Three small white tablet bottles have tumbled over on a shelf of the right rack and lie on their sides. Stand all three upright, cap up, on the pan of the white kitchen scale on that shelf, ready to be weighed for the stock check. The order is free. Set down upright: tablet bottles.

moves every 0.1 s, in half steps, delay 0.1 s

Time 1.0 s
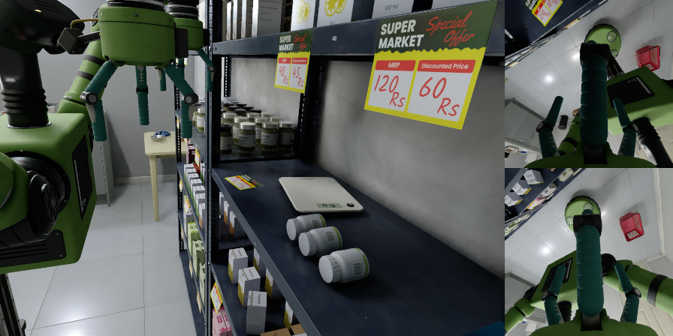C520 R467525348500600500534500406102e439497291 L463518430500600500534500406102e409484467

hold
R502500499
R508504494504500498500
R520510486508502494500e497518481
R535520476513502489500e497532466
R550528465519502484500e495548453
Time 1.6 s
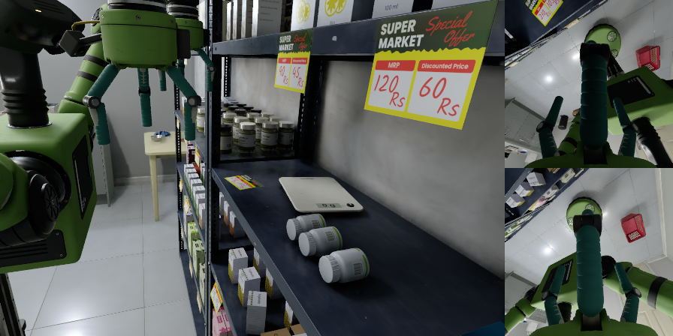C520 R470526347503600504533503406102e439499288 L463518430500600500534500406102e409484467

R562540459523500482500e499566443
R573550458527498478500e502584437
R582560462528496475500e510598437
R588568475528490471500e518610440
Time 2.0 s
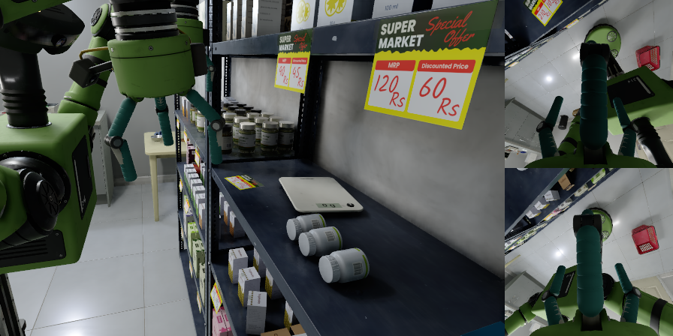C520 R479533341513598516534511407102e439508281 L463518430500600500534500406102e409484468

R590572492529484468500e526620449
R588574512528478466500e537624462
R581572534526474463500e547626477
R575564557524470462500e556622491
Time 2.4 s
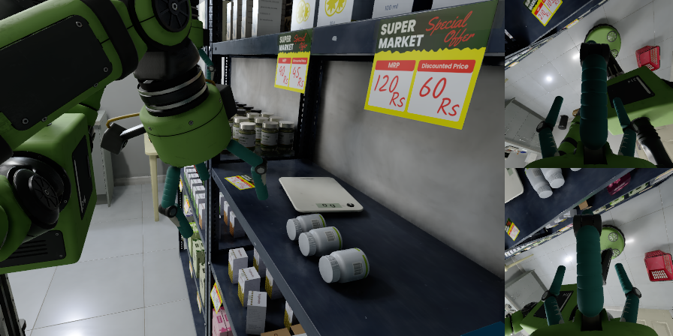C520 R494545339527590535545520413102e443528272 L463518429500600500534500406102e409484468

R562554577521466461500e563612505
R549540592519464462500e564598518 Le500500500
R536528596516464463500
R523514593515468466500
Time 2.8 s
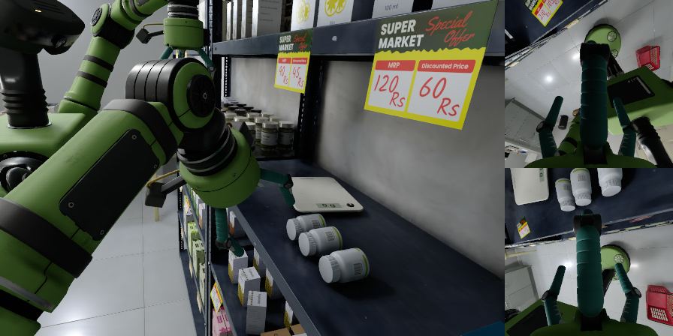C520 R506555354538575554568517429102e455551273 L463518429500600500534500406102e409484467

R514506582512472470500
R506502566508478476500
R501500544506486484500
R499500525503492492500
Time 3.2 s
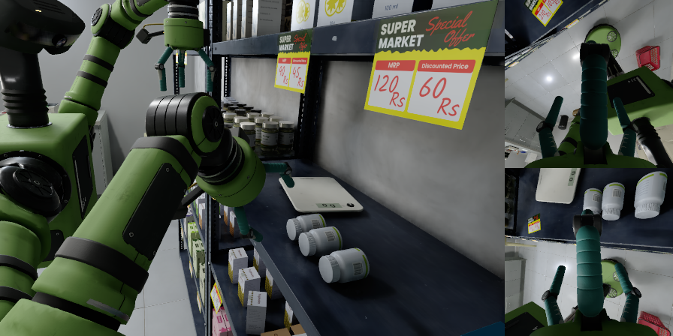C520 R507556366540566563580509440102e463559278 L463518430500600500534500406102e409484467

hold
Re496494495
hold
hold
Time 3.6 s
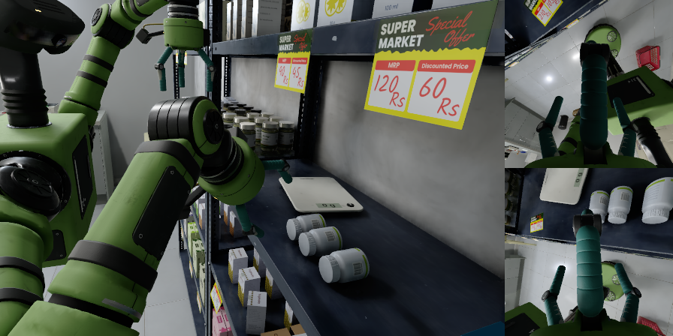C520 R507556367540565564581508441102e464560278 L463518430500600500534500406102e409484467

hold
R508506507495504494460
R517514521487510486460
R532530542471518476461
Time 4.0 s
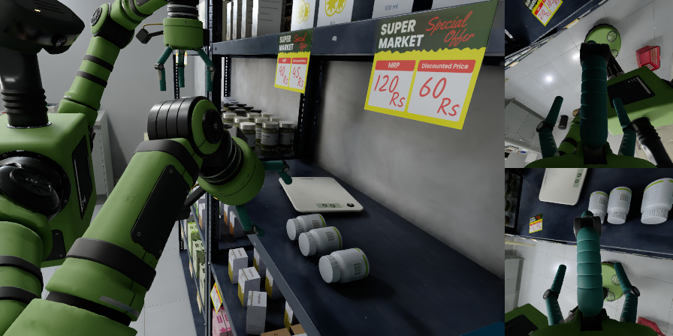C520 R508557368543566562580504440080e465560279 L462518429500600500534500406102e409484468

R543540561457526467500
R548542570452530466500
R544536567454528469500e601490629
R531526549465522479500e566478595
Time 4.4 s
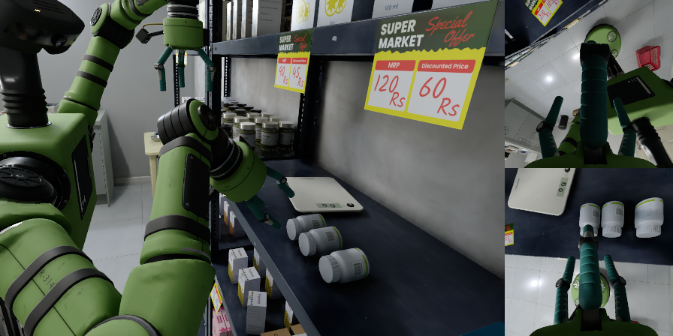C520 R516564379563569537568475431060e484563300 L463518430500600500533500406102e409484467

R520518528476514487500e537474558
R512512510e514480524
R507508501e504486507
Re499492498
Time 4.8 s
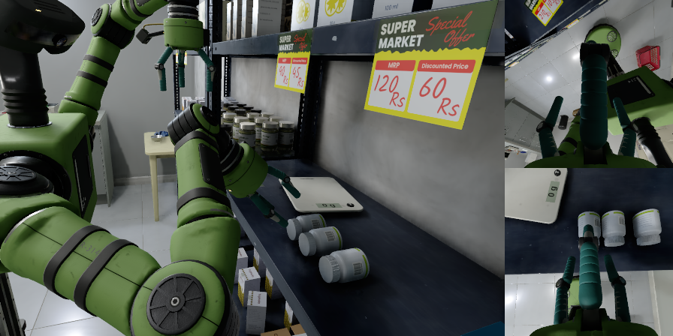C520 R519566383569568525562464430060e489559307 L462518430500600500534500406102e409484468

R503502501500500500500
hold
hold
hold
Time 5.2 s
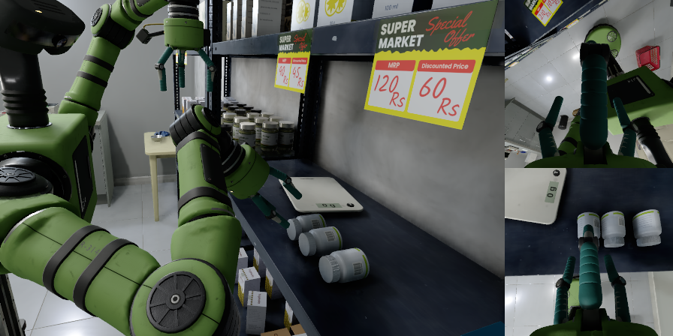C520 R519566383569568525562464430060e489559307 L463518430500600500534500406102e409484467

hold
R505514502502500495500
R514528506505500488500
R522540509506502484500
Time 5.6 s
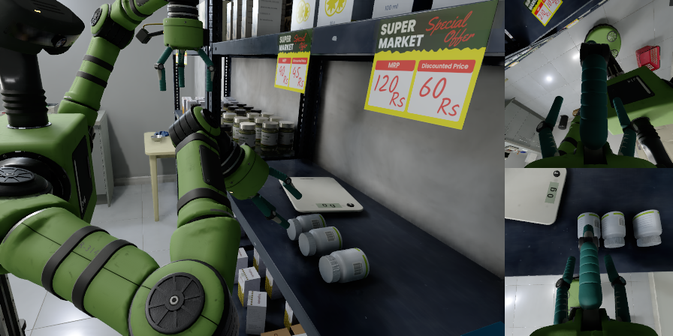C520 R519567383570567525561463430060e489559307 L463518429500600500534500406102e409484467

R527540509506502484500
R529534508505502487500
R527526509
R524518508502500495500
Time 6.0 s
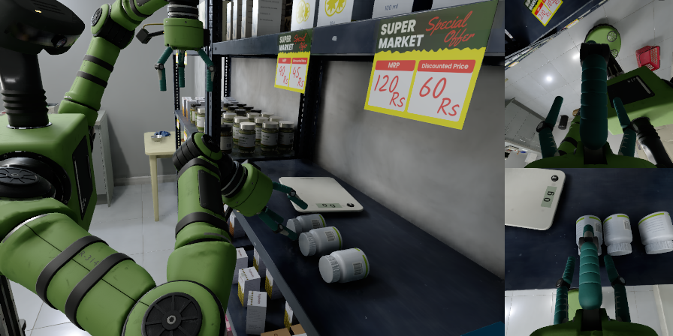C520 R524574385576560527557460428060e487565304 L463518429500600500534500406102e409484467

R519512506
R511508504
hold
hold
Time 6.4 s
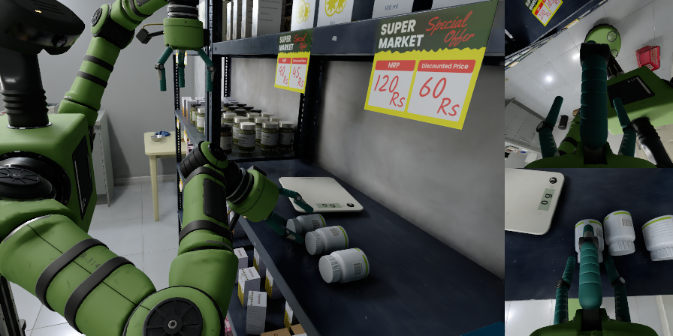C520 R527576386576559527556459428060e487566304 L463518430500600500534500406102e409484467

R500500500500500500474
hold
hold
hold
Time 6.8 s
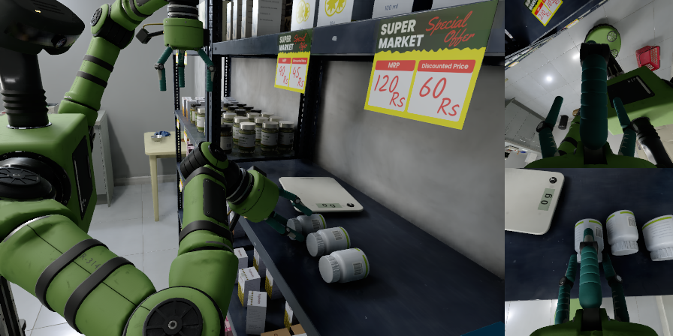C520 R527576386576559527556460428048e487566304 L463518430500600500534500406102e409484467

hold
hold
hold
hold
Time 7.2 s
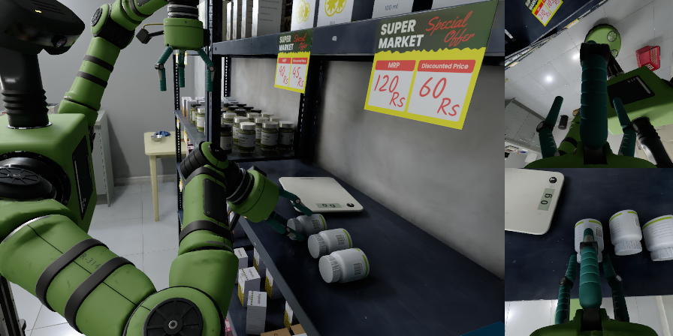C520 R527576386576559527556460428048e487566304 L463518430500600500534500406102e409484467

hold
hold
hold
hold
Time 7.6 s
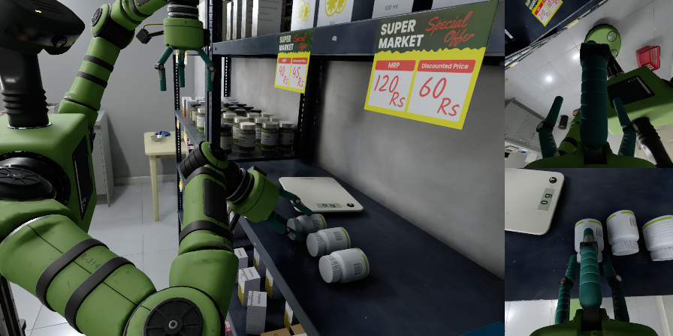C520 R527576386576559527556460428048e487566304 L463518430500600500534500406102e409484467

hold
hold
hold
R500486500
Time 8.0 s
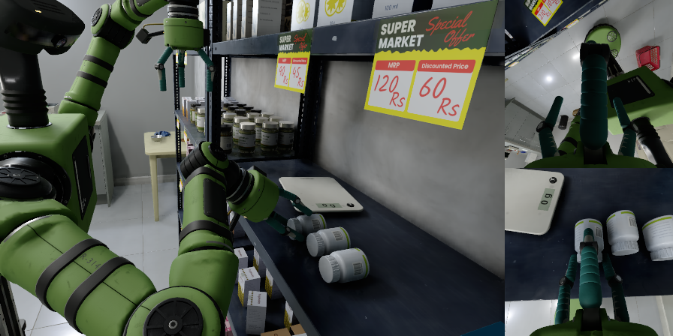C520 R527576386576559527556460428048e487566304 L463518430500600500534500406102e409484467

R501470502503500501500
R507456510513504505500
R513452522525508510500
R525456541545516518500
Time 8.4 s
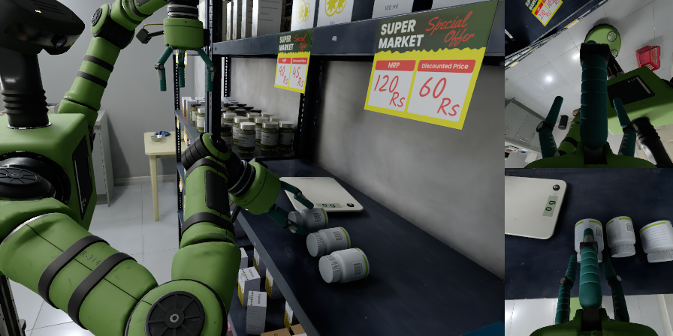C520 R528570387575559529556465425048e488564306 L463518429500600500534500406102e409484467

R533464558560520526500
R539478570569524536500
R540486574571526541500
R540492574569530546500
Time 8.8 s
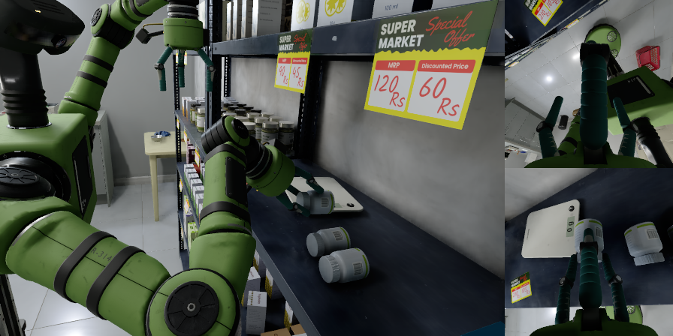C520 R533565396570560540549500413048e490565311 L463518430500600500534500406102e409484467

R538494573567530552500
R538494573563532556500e514526573
R535494572558532560500e513522581
R535494572555534562500
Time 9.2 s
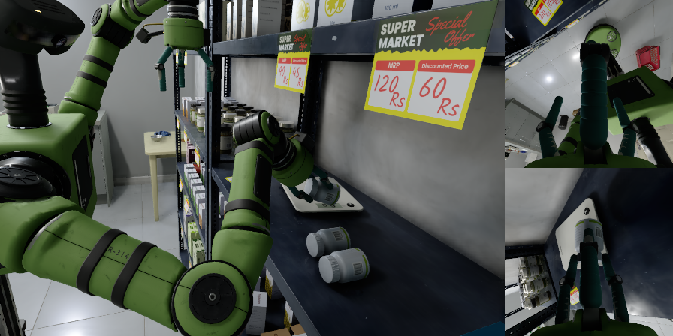C520 R540564409559562552526546415048e493570322 L463518429500600500533500406102e409484467

R532496571549536565500
R530494570546540567500
R527494569540542569500
R526492567535544572500
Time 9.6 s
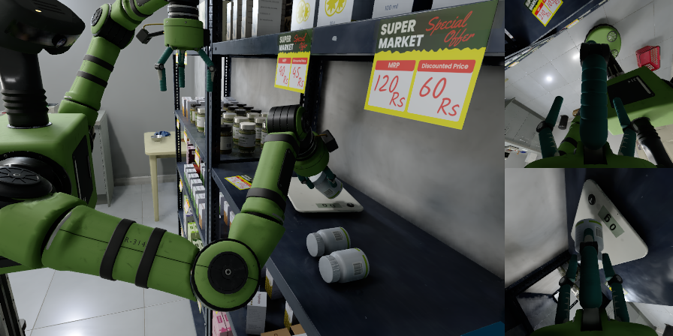C520 R545564421546566559484571432048e495571337 L463518430500600500534500406102e409484467

R525492566530546575500
R524492564525548574500
R522494563520552573500
R519496557514552569500
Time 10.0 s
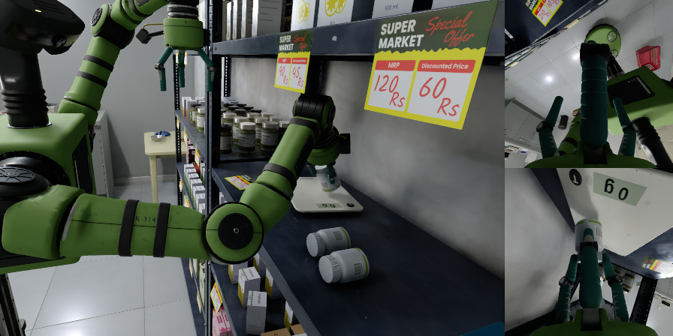C520 R550563432531573561438564455048e496564353 L463518430500600500534500406102e409484467

R517500552508550563500
R513504540503542552500
R510510529501534539500
R507516514499522525500
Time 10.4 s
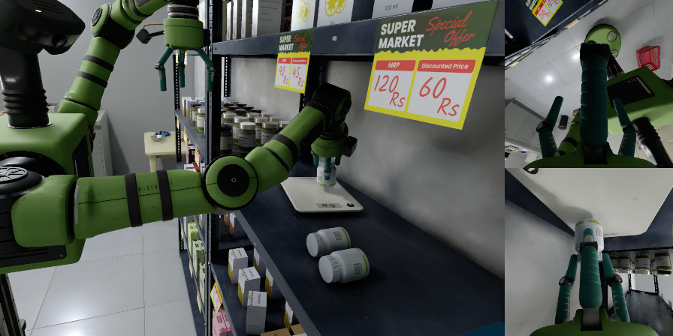C520 R553563441518580558408534481048e491547370 L463518430500600500534500406102e409484467

R504520505499512512500
R504520498
R502516499
hold
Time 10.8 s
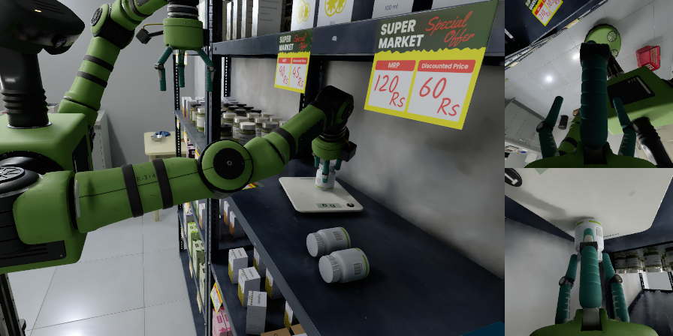C520 R553567442517581556405530486048e491546372 L463518430500600500534500406102e409484467

R500504500
hold
hold
hold
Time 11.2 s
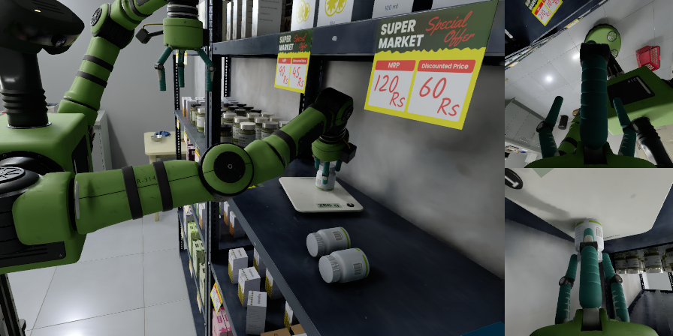C520 R553567442517581556406530486048e491546372 L462518430500600500534500406102e409484467

hold
hold
R502504499500500500511
hold
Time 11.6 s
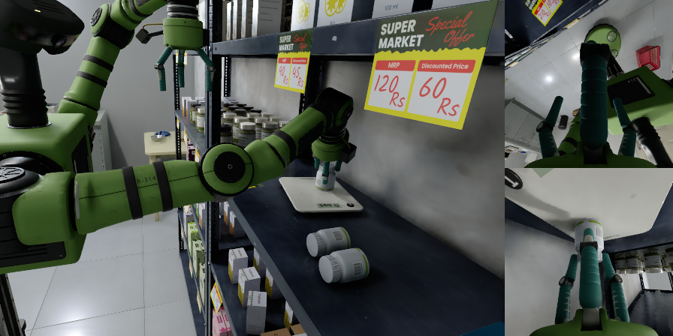C520 R553567442517581556406530486050e491546372 L462518430500600500534500406102e409484467

hold
hold
hold
R497492495
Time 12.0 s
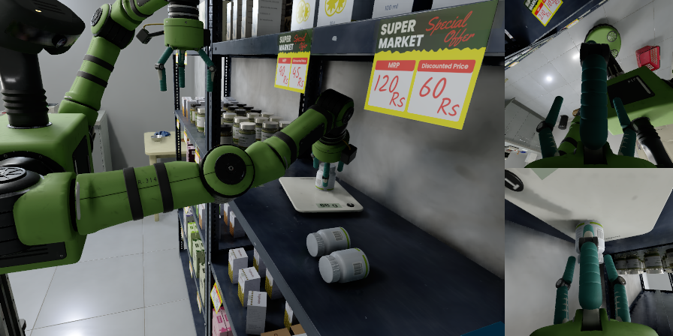C520 R553567442517581556406530486059e491547371 L463518430500600500534500406102e409484467

R493482486
R488474475496496491500
R481476465490490476500e517550458 Le498500501
R471484459482480460500e517568447
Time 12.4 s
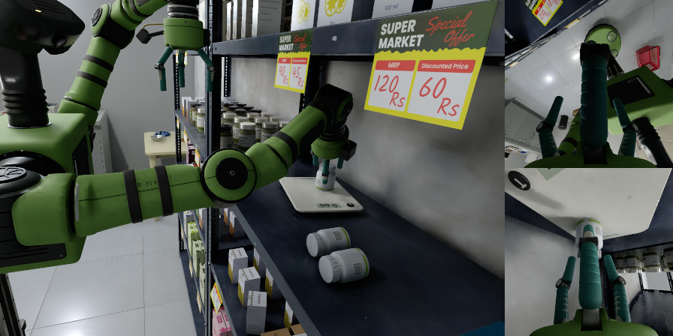C520 R552564439519581556407532485059e492548369 L463518430500600500534500406102e409484467

R458496451475470443500
R450506444464460435500
R446514440456452433500
R448516434449448436500
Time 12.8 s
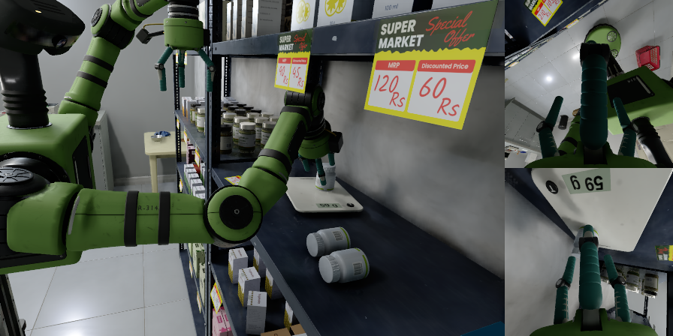C520 R544564430539580546430558458059e495562355 L463518430500600500533500406102e409485467

R451514431444446440500
R455512426442446446500
R458508423440444449500e505484415
R460508417440442454500e502476408
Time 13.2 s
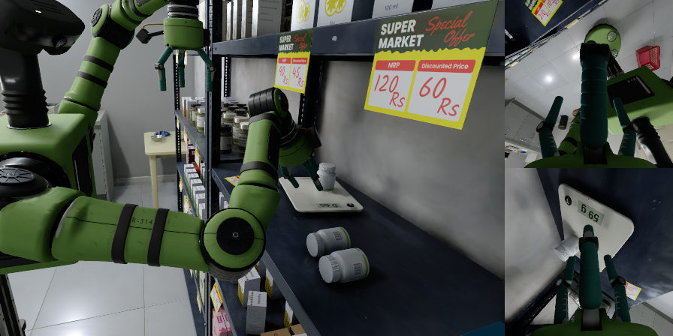C520 R536566417553577535470556423059e497563342 L463518430500600500533500406102e409484467

R462504414439440456500
R463504411439440461500
R466500408438442464500
R469500404437442466500
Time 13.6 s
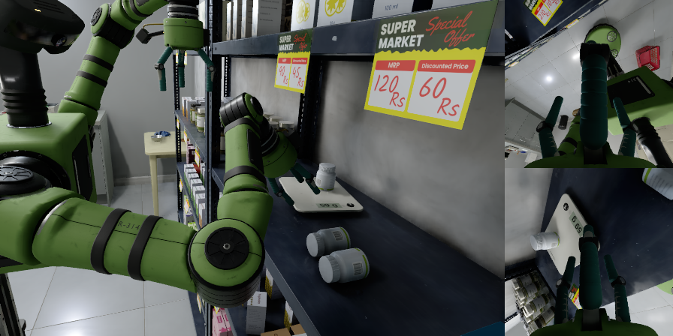C520 R530566403562574528511527404059e496559326 L463518430500600500534500406102e409484468

R472498402438442468500
R476498400440442469500
R479496399443444470500
R483498401447448474500
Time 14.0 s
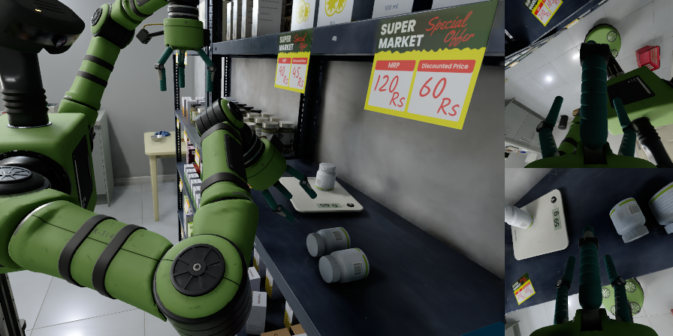C520 R525566386567570524545488411059e490555308 L463518430500600500534500406102e409484468

R487500410456458479500
R493502426468468484500
R500506449480482492500
R505508469
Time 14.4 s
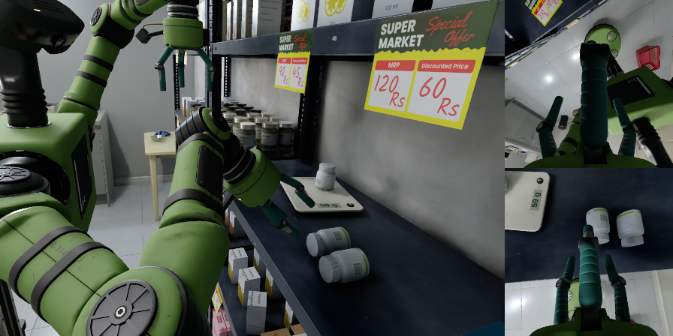C520 R523566373569568524559466427059e483554296 L463518429500600500534500406102e409484468

R506508486497498499500
R506506495
hold
hold
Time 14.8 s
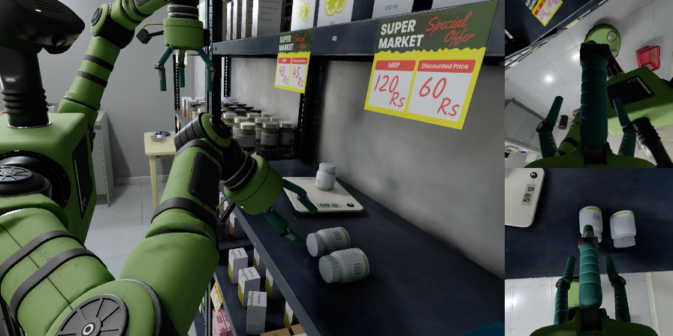C520 R524567370569568524560464429059e480554292 L463518430500600500534500406102e409484468

hold
R519508502502500495500
R537518507503498488500
R550528507504498485500
R548534508506498484500
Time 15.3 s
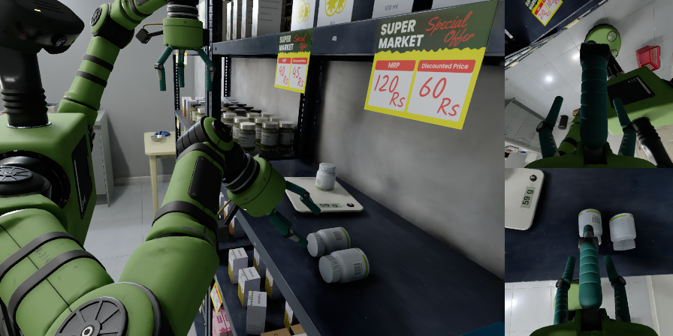C520 R528569371572565525559462429059e479556291 L462518430500600500534500406102e409484467

R538534506505500487500
R527530505
R517522503502500495500
R511516504
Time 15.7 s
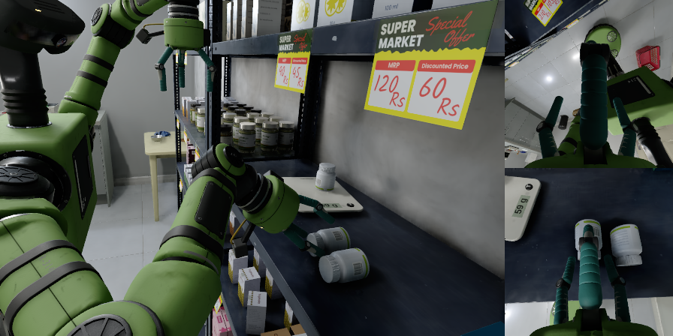C520 R534574372576560526557460428059e478559291 L463518429500600500534500406102e409484467

hold
hold
hold
R500500500500500500474
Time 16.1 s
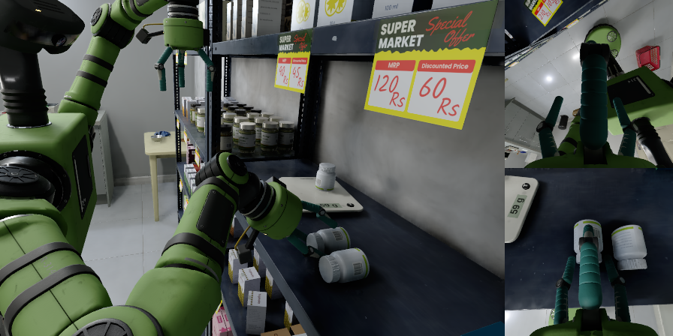C520 R535576372576559527556460428059e478560290 L463518430500600500534500406102e409484467

hold
hold
hold
hold
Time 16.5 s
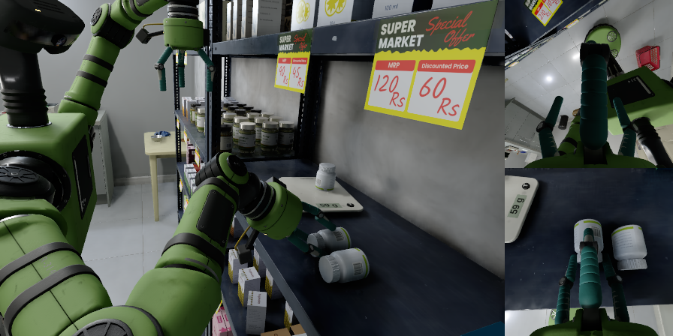C520 R535576372576559527556460428049e478560290 L463518430500600500534500406102e409484468

hold
hold
R500486500
R499470503503500501500
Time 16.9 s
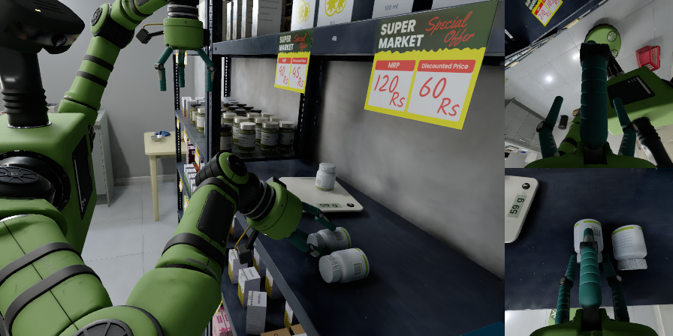C520 R535576372576559527556460428048e478560291 L463518430500600500534500406102e409484468

R501454515514500506500
R500450531530500512500
R500456555549502523500
R501466575563504534500
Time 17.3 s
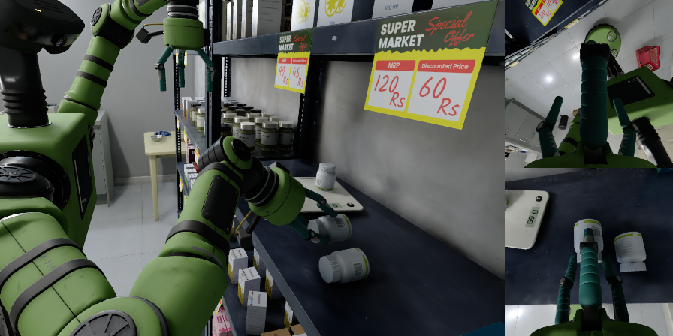C520 R535568376573559535558474423048e480558292 L463518430500600500534500406102e409484467

R501476589568506544500
R500484596570508553500
R501490598565510560500
R500492596558514565500
